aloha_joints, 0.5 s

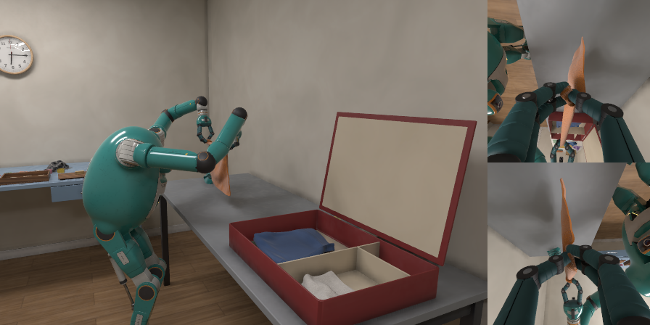R joints 93 38 -27 85 107 -102 -130, 471 -3 339, -24 60 -77, -93 -37 0, 0, tips 0 -3 142, 12 4 144, -12 8 146. L joints 103 112 -54 122 -49 87 67, 352 291 347, 13 -33 -94, 92 39 -1, 0, tips 0 7 143, 12 -7 144, -12 -7 145. Torso joints 437. Base. Camera 460 -1800 608, 5 98 -18, 100 -5 0
[1.803, 1.949, -0.943, 2.136, -0.863, 1.513, 1.163, 0.00, 0.000, 0.007, 0.143, 0.012, -0.007, 0.144, -0.012, -0.007, 0.145, 1.624, 0.664, -0.468, 1.486, 1.864, -1.785, -2.266, 0.00, 0.000, -0.003, 0.142, 0.012, 0.004, 0.144, -0.012, 0.008, 0.146, 0.437, 0.000, 0.000, 0.000]

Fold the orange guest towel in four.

[1.774, 1.977, -0.958, 2.225, -0.873, 1.428, 1.172, 0.00, 0.000, -0.013, 0.131, 0.012, 0.008, 0.137, -0.012, 0.009, 0.137, 1.549, 0.704, -0.457, 1.618, 1.835, -1.750, -2.234, 0.00, 0.000, 0.015, 0.131, 0.012, -0.009, 0.137, -0.012, -0.010, 0.136, 0.437, 0.000, 0.000, 0.000]
